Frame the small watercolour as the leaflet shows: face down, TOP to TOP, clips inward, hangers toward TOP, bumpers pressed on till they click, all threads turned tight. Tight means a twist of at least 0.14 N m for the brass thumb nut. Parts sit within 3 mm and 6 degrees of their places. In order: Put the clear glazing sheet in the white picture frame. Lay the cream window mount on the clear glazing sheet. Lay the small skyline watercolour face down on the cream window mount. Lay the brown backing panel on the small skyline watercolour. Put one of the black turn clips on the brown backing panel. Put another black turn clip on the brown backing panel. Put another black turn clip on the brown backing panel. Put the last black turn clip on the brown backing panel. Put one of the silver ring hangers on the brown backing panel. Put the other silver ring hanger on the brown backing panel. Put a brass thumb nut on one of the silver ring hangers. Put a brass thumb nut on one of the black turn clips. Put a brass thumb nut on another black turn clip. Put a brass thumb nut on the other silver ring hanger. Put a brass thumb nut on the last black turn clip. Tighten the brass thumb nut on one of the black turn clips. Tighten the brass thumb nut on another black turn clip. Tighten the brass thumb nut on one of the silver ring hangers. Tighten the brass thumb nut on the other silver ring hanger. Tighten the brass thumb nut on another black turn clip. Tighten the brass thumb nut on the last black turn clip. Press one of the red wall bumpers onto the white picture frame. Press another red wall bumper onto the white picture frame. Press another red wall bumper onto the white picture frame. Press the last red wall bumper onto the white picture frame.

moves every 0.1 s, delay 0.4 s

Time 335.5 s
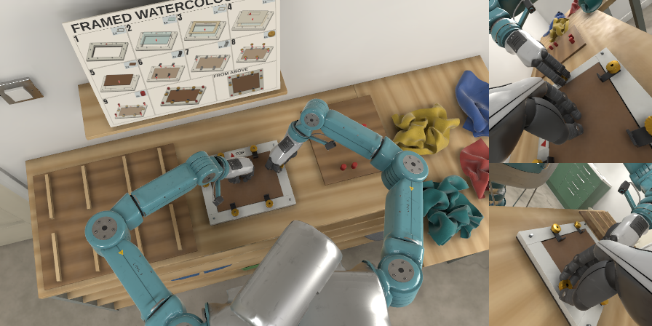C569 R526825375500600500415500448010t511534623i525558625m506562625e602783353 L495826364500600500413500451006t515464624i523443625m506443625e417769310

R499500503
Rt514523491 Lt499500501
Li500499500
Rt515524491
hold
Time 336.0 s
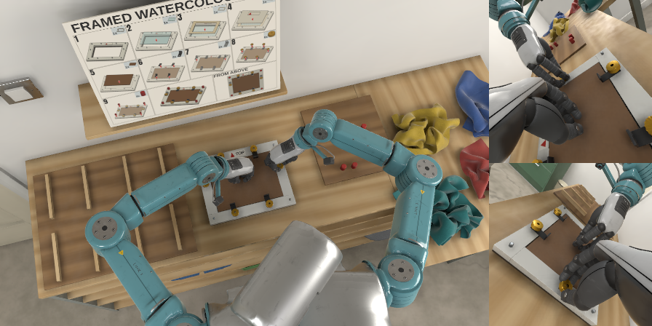C569 R526825374500600500402500478010t509535623i525557625m506562626e611783350 L495826364500600500413500450005t515464624i524443625m506443625e417769310

hold
hold
hold
R499500502500492500500t514529487i496486494m500483492 Lt500501500
R500500502500485500500t511523491i497489496m500487494
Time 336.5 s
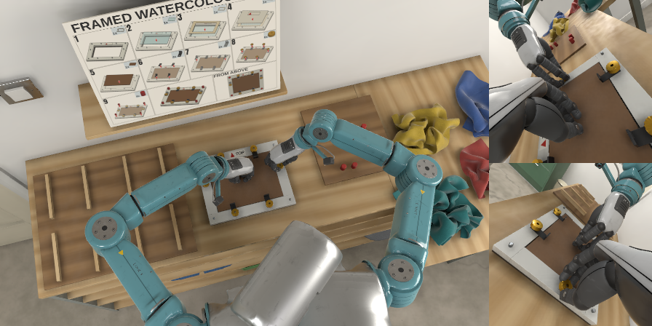C569 R526825374500600500402500478010t511534624i525557625m505562625e611783350 L495826364500600500413500451005t515463625i524443625m506443625e417768310

R500501502500488500500t504508498i499496499m500495498
R500501501t498500500i500501500m499501500
Rt498499500m500502500 Lt499502500
Rt499498500i499501500m500502500
R500501501500500500500t500498500i500502500m500502500
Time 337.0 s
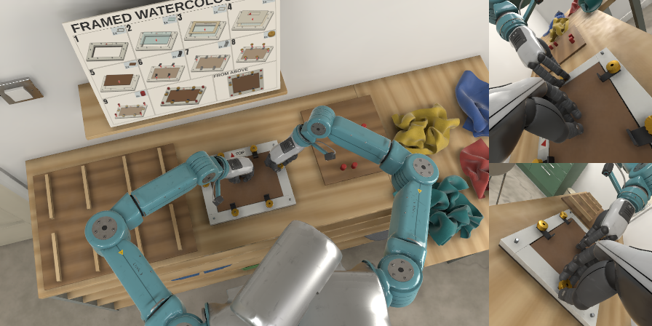C569 R526825375500600500406500466011t513534624i525558625m506561625e609783351 L495826364500600500413500450005t515463624i524443625m506443625e417768310

Rt501494500i500507500m500505500
Rt502495500i500508499 Li499500500
Rt503497500i498506499m501502499
Ri498502500m501499500
Rt502500500
Rm500499500
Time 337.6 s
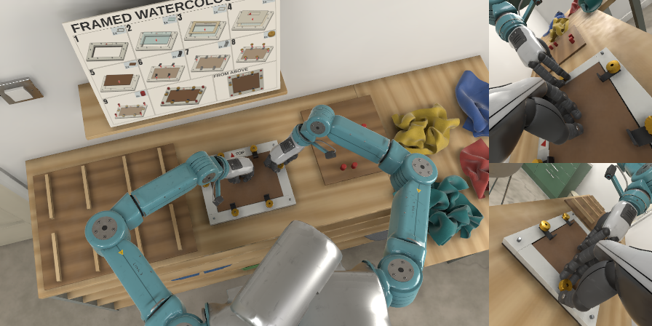C569 R526825375500600500407500464019t511530624i526562626m505566626e608783351 L495826364500600500413500451006t515464624i524443625m506443625e417768310

R499500501i500499500
R499497501 Lt499501501
R500493501 L499507499i501500501
R500490501 L499496499
R498488500500501500500 L497485499t500505501i500497500m500497500e497489498
R489490496500505500500 L489483499501501499500t500509500i500491499m500492500
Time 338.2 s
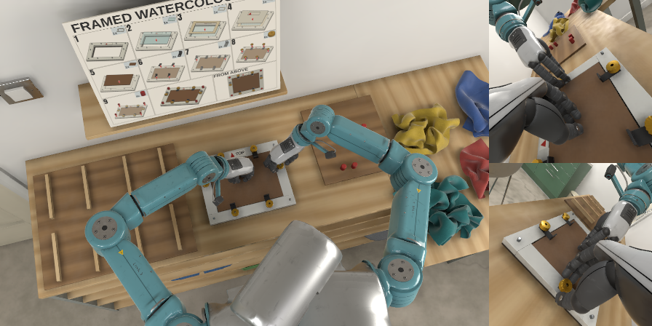C569 R526825375500600500407500464025t515527624i524567625m506567625e608783351 L495826364500600500413500451006t515464624i523443625m506443625e417768310

R478495491500509500500 L478490497501502500500t501507499i500492499
R465500487500515500500e486497505 L466497496500502500500i500495500
R457501484500519500500e481496507 L459498495499502500500
R455501483500520500500 L458498494499502500500
R460503484500518501500 L461499494500503500500
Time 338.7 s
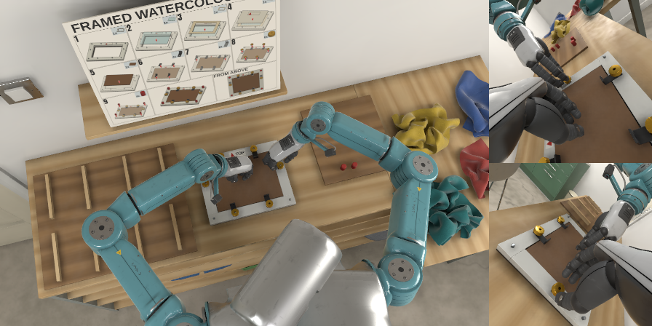C569 R524820374500600500406500467025t515527624i524567625m506567625e607781352 L493821363500600500413500451013t515468625i524440625m506440625e416766308

R475508490501511501500 L472502497
R490514496500505501500 L483505498
R498516500 L492508499
R500514500500500500500 L497509500
R500511500 L500509500
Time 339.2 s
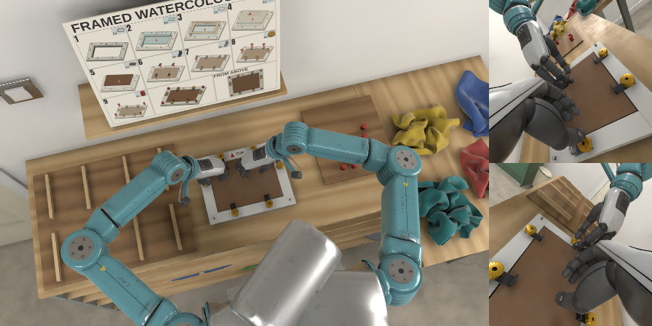C569 R503820367500600500400501497025t515527624i524567625m506567625e597780355 L473820361500600500411500455022t515472624i524435625m506435625e405767297

R501510500 L501508500e501500501
R501510500 L500506501
hold
Rt501502500m500499500
Rt501506499i500498500m500497499
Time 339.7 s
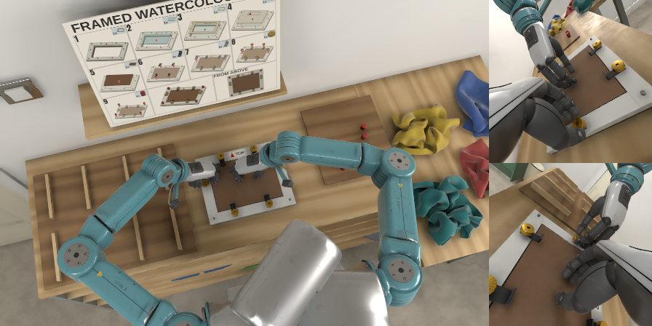C569 R500826366500600501400500502025t515527624i524567625m506567625e595783355 L469824360500600500411500455022t515472624i524435625m506435625e404769294

Rt501509498i500496499m500496498 Lt500498500i500503500m500503500
Rm500497499 L500500501500501500500t500496500i500505500m500505500
Rt501507499 L499501501i500505500
Ri500498500 Lt500501500i500505500m500505500
Rt500501500m500501500 Lm500500499
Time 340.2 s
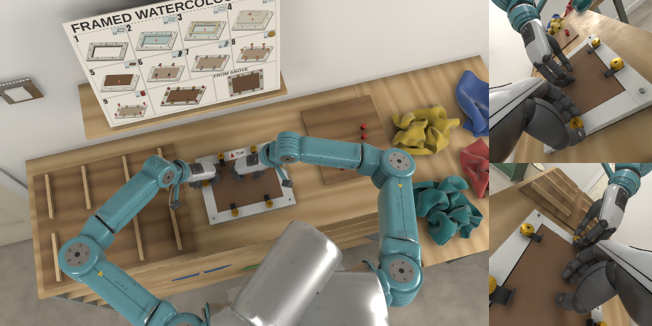C569 R500826366500600501400500502024t515527624i524566625m506565625e595783355 L469825360500600500411500455022t515472624i524435625m506435625e404769295

Rt500499501i500500501 L500501501499501500500t500491498i499504499m500504498
Rt500497501i500501501m500502501 L499501500499503500500t501481494i498507497m499508496
Ri500502501m500502501 L499500500500510500500t502475491i498511495m499512495
Rt500496501 L500500501500518500500t501484495i499508497m499508497
L500500501500523500500t500486496
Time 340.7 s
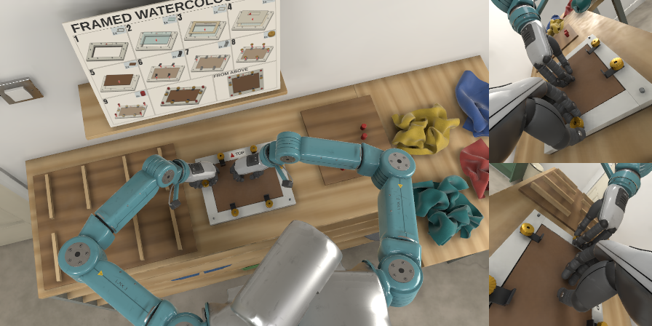C569 R500826366499600501400499502015t515533622i524563624m506563624e595783354 L469825360500600500410500456017t516471624i524440626m507439625e404769295

Ri500503501 L500500501500524500500
Rt500495502m500502501 L500500501500524500500t498483495i498509497m500508497
L500500501500523500500t497485495e513500516
L500500501500523500500t497484495
L500500500500524500500t496486495i498508497m501505497
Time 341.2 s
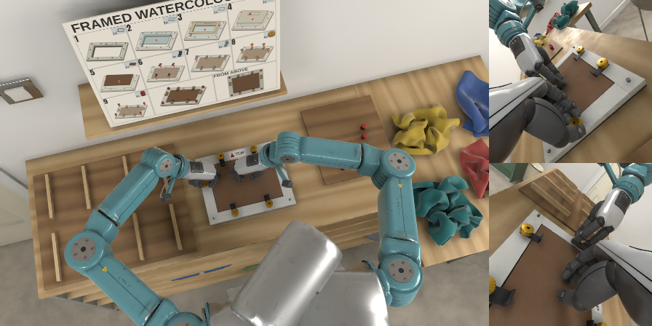C569 R500826366499600501400499502016t515533623i524563625m506565625e595783354 L468825360500600500402500482012t518468624i524440625m505440625e407771298

Rt500494501 L500501500500524500500t496484494i498510496m501506497
L500501500500524500500t497481493i498511496m500507497
L500500500500523501500t497479492i498512495m500508496
L500500500500522501500
L500500500500514500500
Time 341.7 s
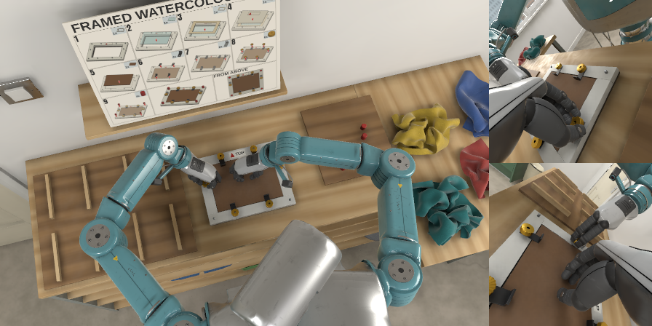C569 R500826366499600501400499501016t515534623i523563625m506565625e595783355 L468825360501600500403501525012t518468624i524440625m506442624e414773306

Lt496479492i498512496
L500500499500501501500
Le500495500
hold
hold
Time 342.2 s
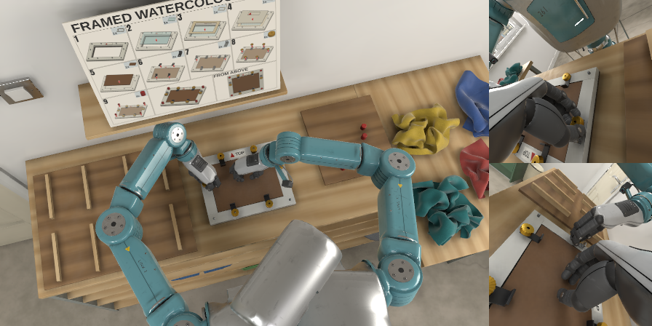C569 R500826366499600501400499501016t515533623i523563625m506565625e595783355 L469825360501600500417501555011t518467624i524440625m506442624e422773313

L499500500499494500500t496475490i497513495m500509496
L499500500499488500500t497480492i498511496m500507496
L499500500500490500500t499493498i499504499m500503499
Lt501501500i500499500m500500499
Lt501502500i500499500m500499500
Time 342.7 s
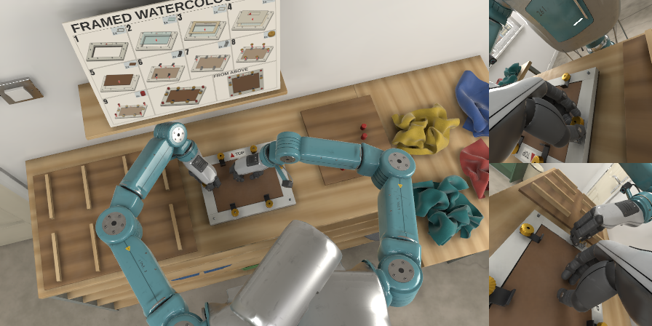C569 R500826366499600501400499501016t515533623i523563625m506565625e595783354 L469825360500600500416500555011t518468624i524440625m506442624e423772313

Lt501502500i500498500m500498500
Lt500502500i500498500m500498500
Li500498500m500498500
hold
hold
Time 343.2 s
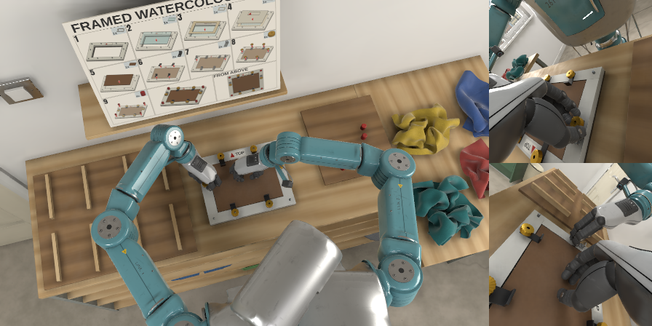C569 R500826366499600501400499501016t515533623i523563625m506565625e595783354 L468825360500600500411500546016t517470624i524438625m506440625e420773311

hold
L500501501500497500500m500500499
L500501500500484500500
L500501500500469500500t500499500
L500500500500457500500t499500500i500499500m500498501e470496471
L500500501500453500500
L500500500500459499500i500499500
L500500500500470499500t499501500
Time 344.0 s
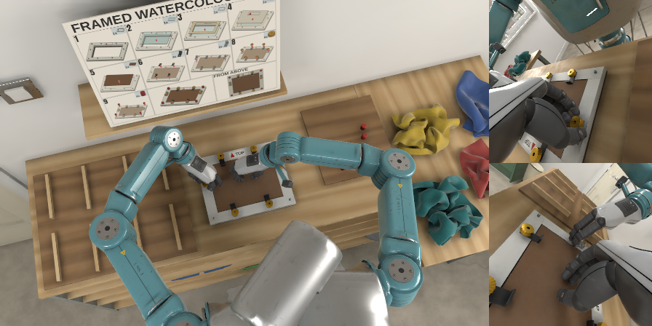C569 R500826366499600501400499501016t515533623i523563625m506565625e595783354 L468825360500600500407500537019t517471624i524436625m506438624e418773310

L500500501500483499500m501499500
Lt499500500i500499500
hold
hold
hold
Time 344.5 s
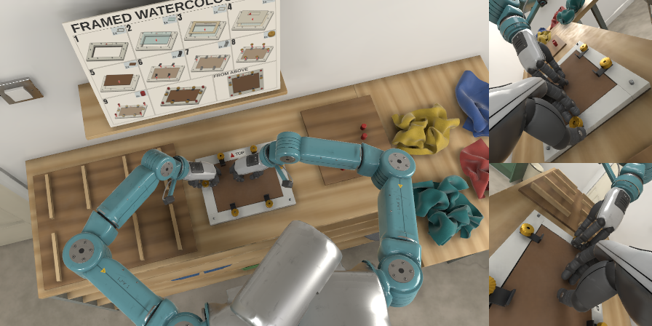C569 R500826366499600501400499501016t515533623i523563625m506565625e595783354 L468825360500600500405500468020t517471624i524435625m506436625e406770297

hold
L499501501
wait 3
Lt499496500i500505500m500504500
hold
L500500501500501501500i500505500m500504501
Lt500501500i500504500m500499500
L500501501500501500500t501492498i499504498m500503498
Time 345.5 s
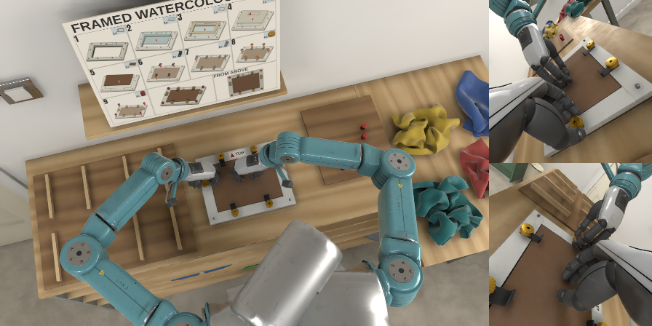C569 R500826366499600501400499501016t515533623i523563625m506565625e595783354 L468825360500600500407500463021t516471624i524435625m507435625e405770296

L500501501500502500500t502483494i498508497m499508496e501497502
L500501501500511500500t502483494
L500500501500521500500t501485495
L500500501500525499500t501484495i498509497
L501500500500526500500t499486496i498509497
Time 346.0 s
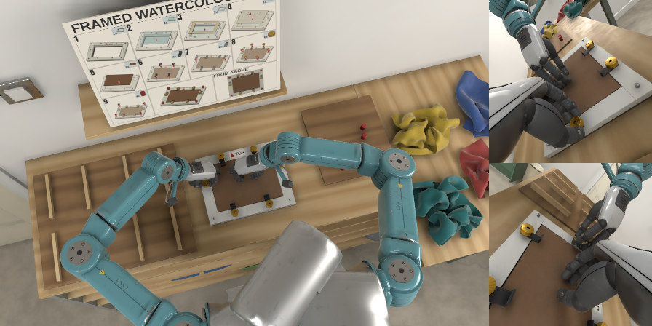C569 R500826366499600501400499501016t515533623i523563625m506565625e595783354 L468825360500600500407500464014t515468624i524440625m507438625e405770296

L500500500500526500500
L500500500499526500500t497483494i499510497
L500500501499526500500t497480493m500508497e519498519
L500501501500526501500t496479492i498511496
L501501502501526501500m500509496
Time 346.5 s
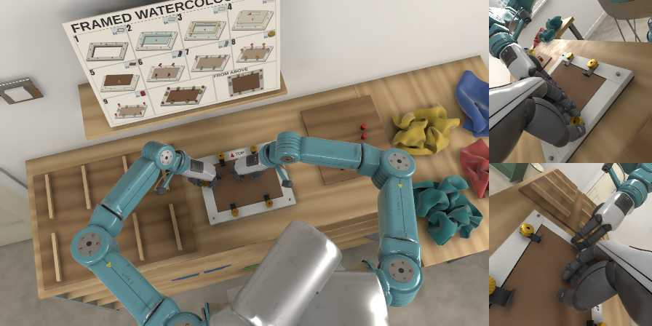C569 R500826366499600501400499501016t515533623i523563625m506565625e595783354 L468825360500600500400500502012t518467624i524440625m505440624e410772301

L501500502500525500500t494480492m500510496
L501500502500516500500t492481492
hold
Lt490481492
hold
